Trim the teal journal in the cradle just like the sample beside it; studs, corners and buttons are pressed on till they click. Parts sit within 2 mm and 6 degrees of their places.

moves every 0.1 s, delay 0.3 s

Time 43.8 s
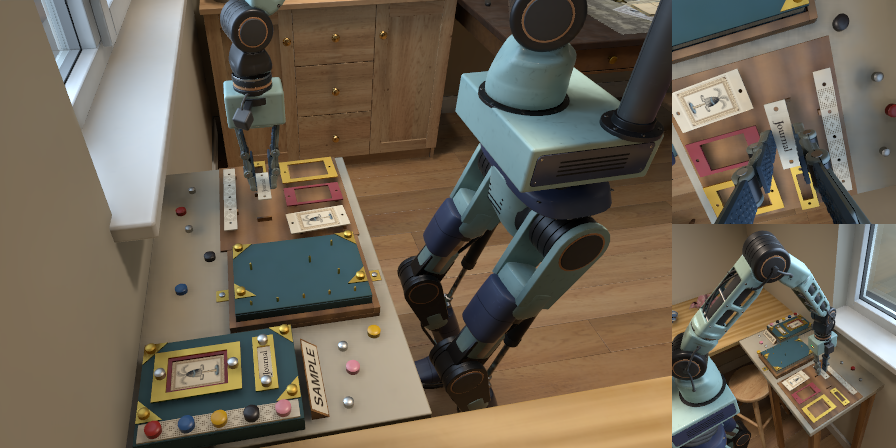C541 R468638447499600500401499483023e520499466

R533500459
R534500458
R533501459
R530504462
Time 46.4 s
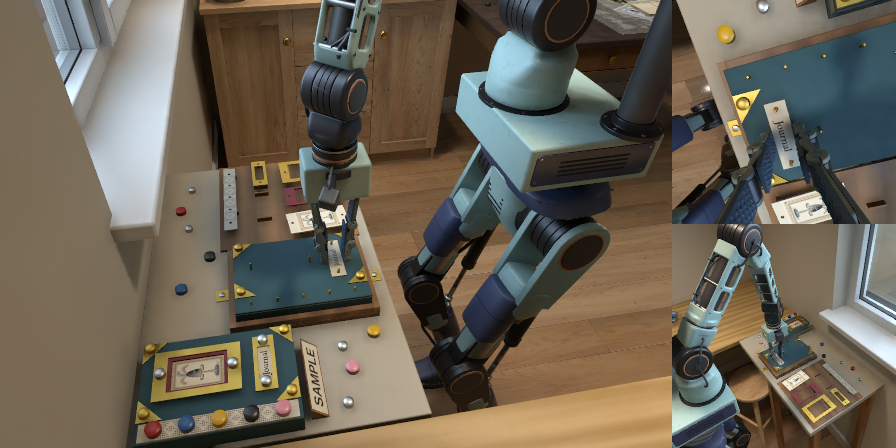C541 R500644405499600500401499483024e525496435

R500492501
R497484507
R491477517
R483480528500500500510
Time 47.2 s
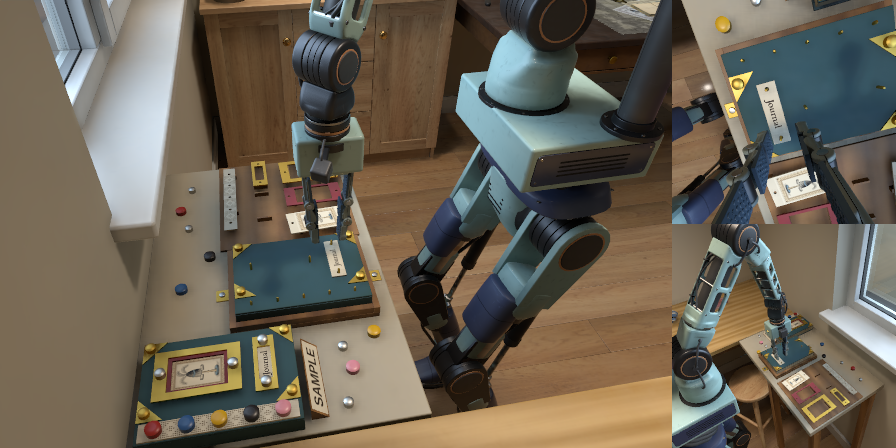C541 R496636412499600500401499483032e530491444

R474500546
R474501546
R474500546
R474500545
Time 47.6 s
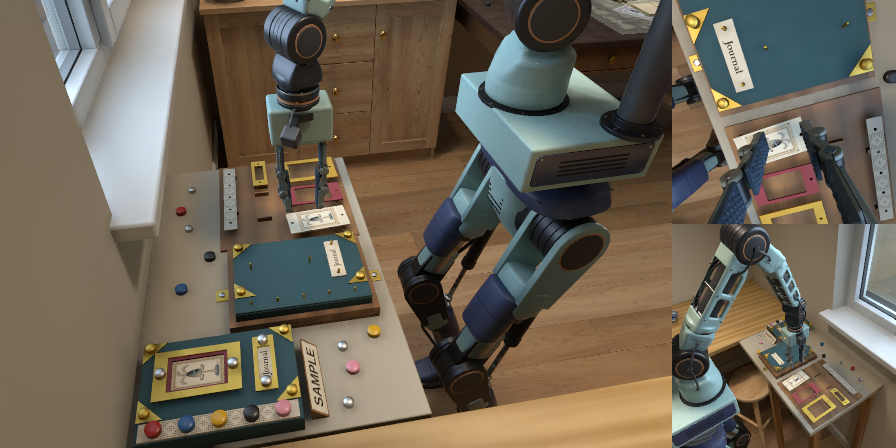C541 R485635431499600499401499483042e527492457

R474500546
R473500546
R473500546
R477507540
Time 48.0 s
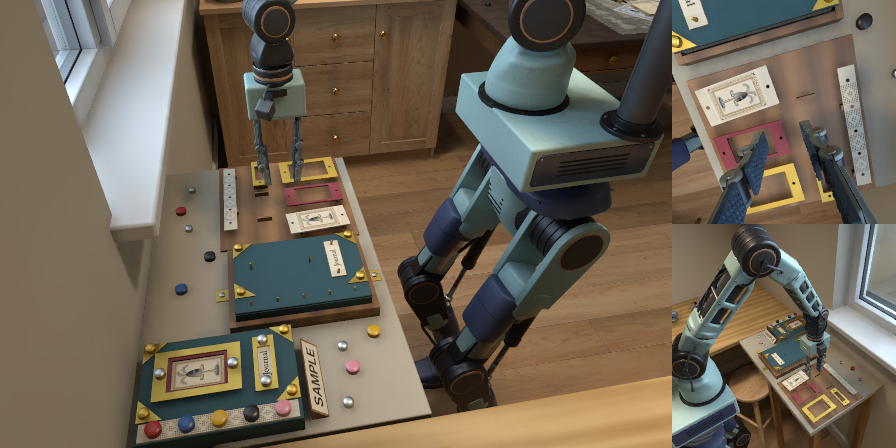C541 R474635451499600499401499483042e525496469

R482518532
R488523521
R494520510
R498512502
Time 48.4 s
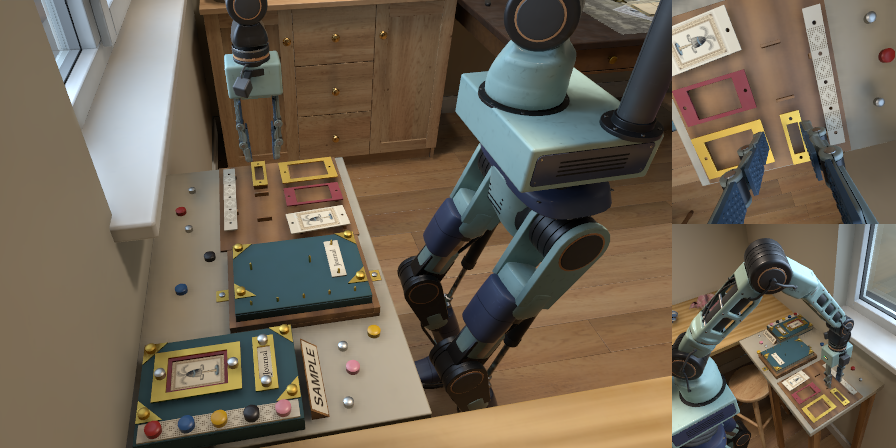C541 R463636471500600500401499483042e522501480

R500505500
hold
hold
hold
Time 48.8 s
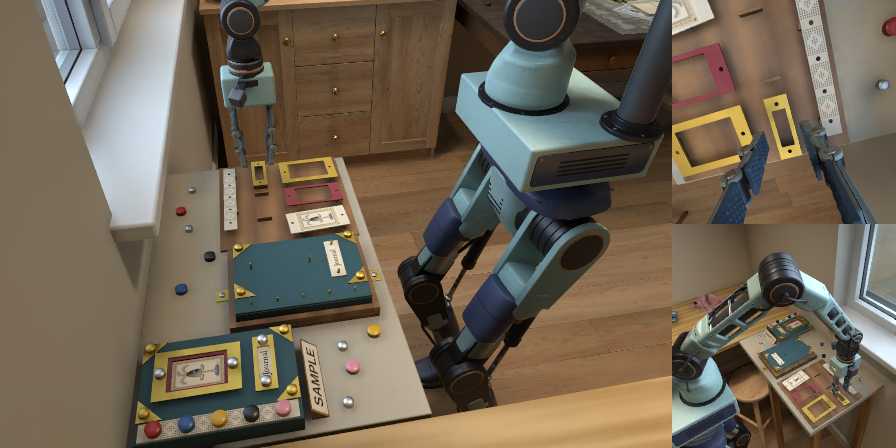C541 R460645477499600500401499483042e517508483

R500502499
R500506499
R500510500
R500513500
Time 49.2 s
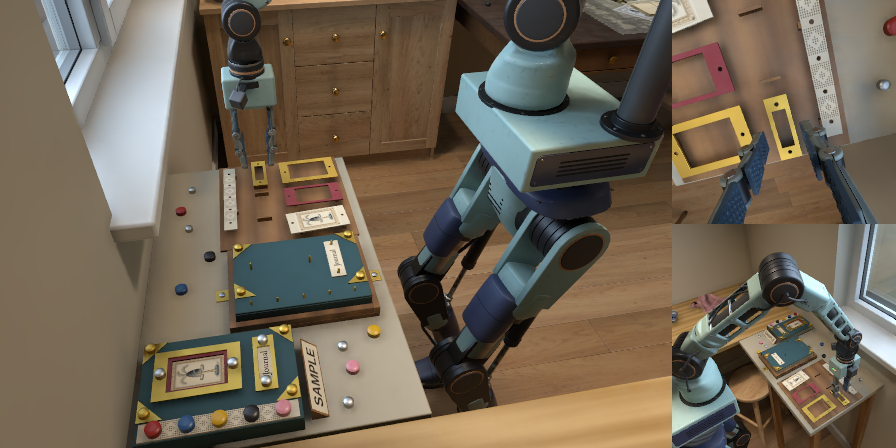C541 R460645477499600500401499483042e517508483

R500511500
R500508500
hold
hold
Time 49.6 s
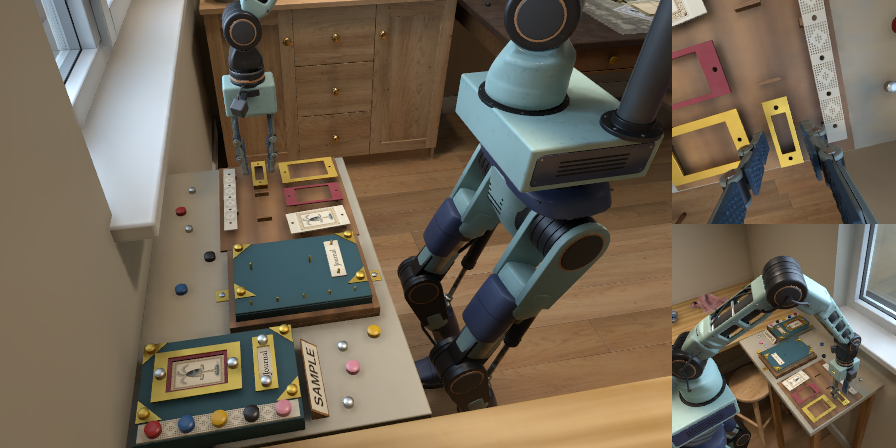C541 R460649476499600500401499483042e515510483

R500500500500500500485
hold
hold
hold
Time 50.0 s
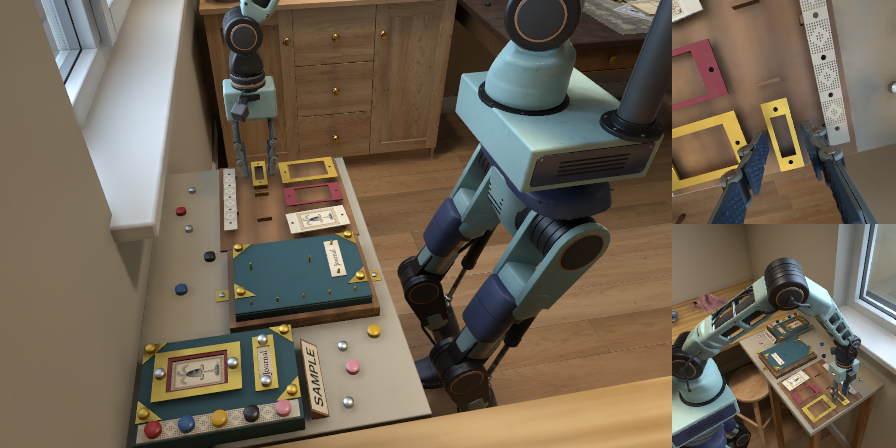C541 R460651476499600500401499483042e514511483

R500499500500500500495
R500493500
R500485500
R502473497
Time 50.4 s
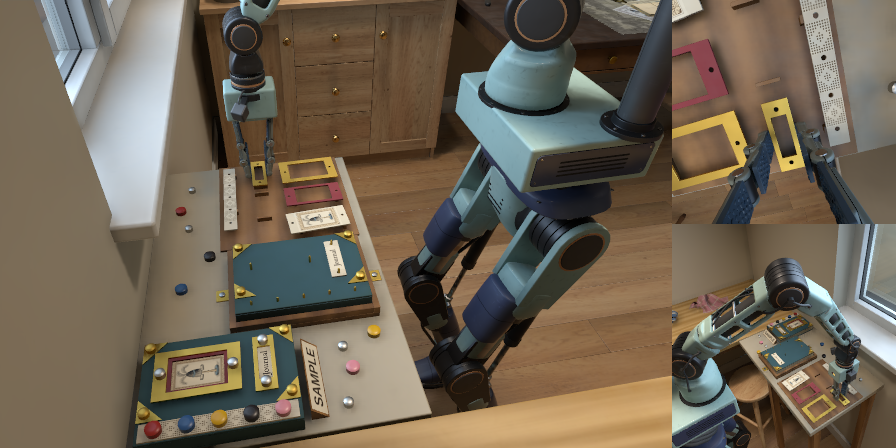C541 R460651476499600500401499483030e514512483

R505465491
R513470477
R521483463
R525493455
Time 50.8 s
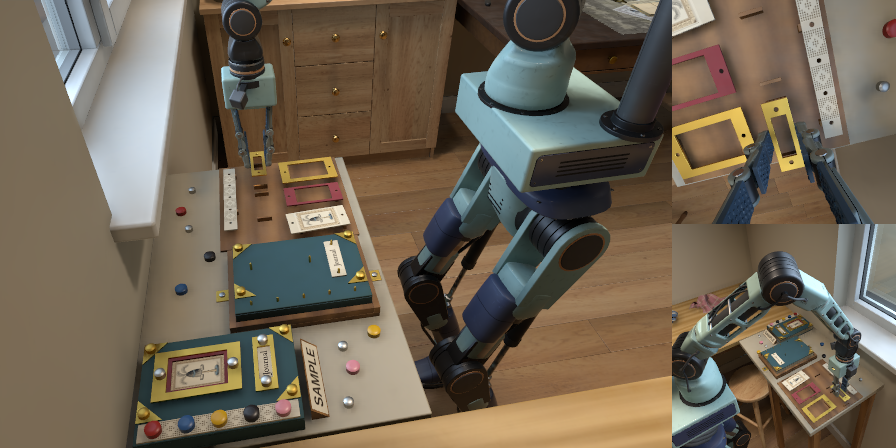C541 R460644476499600500401499483029e517507483

R526498454
R527500455
R527501454
R526500454
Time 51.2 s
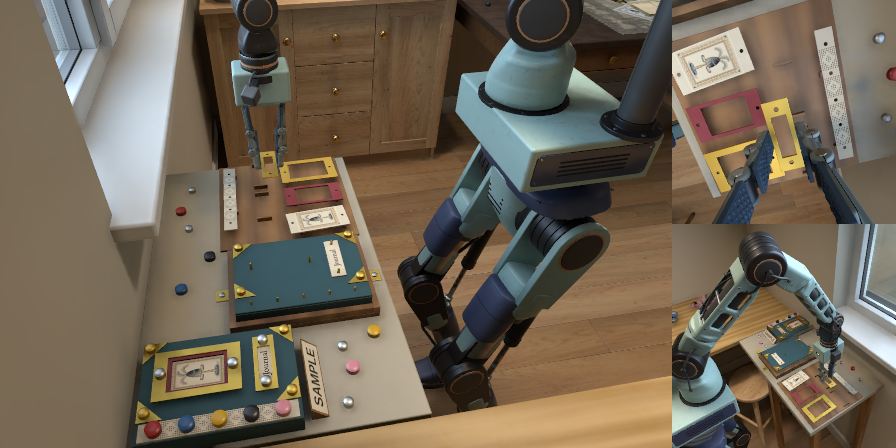C541 R469635459499600501401499483029e524498474

R527500453
R527500453
R527500454
R526500454
